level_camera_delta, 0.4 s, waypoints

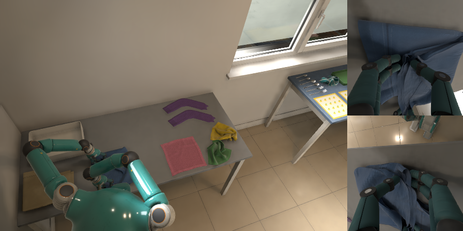R -325 1530 678, 30 95 11, -89 32 -32, 19, tips 0 -20 144, 12 17 146, -12 16 146. L -405 1531 868, 28 95 10, 90 -30 32, 20, tips 0 20 144, 12 -18 146, -12 -17 146. Base. Camera 1567, 5 76 65, 100 -7 0

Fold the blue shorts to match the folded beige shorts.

R470501490488499533526t500488501i500514500m500515500 L473498492489500534525t500511502i500488501m500486501 B500500500
